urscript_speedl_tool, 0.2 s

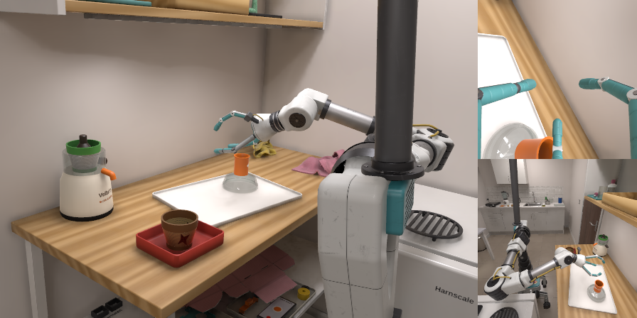R -34 358 1323, -75 45 48, 28 -45 85, 73, tips 0 -43 199, 37 22 200, -37 21 199. Base. Camera 533, 2 30 95, 100 -6 0

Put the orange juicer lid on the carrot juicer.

speedl(in_tool([-0.160, 0.110, -0.068, -0.23, 0.01, 0.06]), a=5)
rq_move(148)
set_thumb([0.000, 0.000, 0.000])
set_index([0.000, 0.000, 0.000])
set_middle([0.000, 0.000, 0.000])
set_base([0.000, 0.000, 0.00])
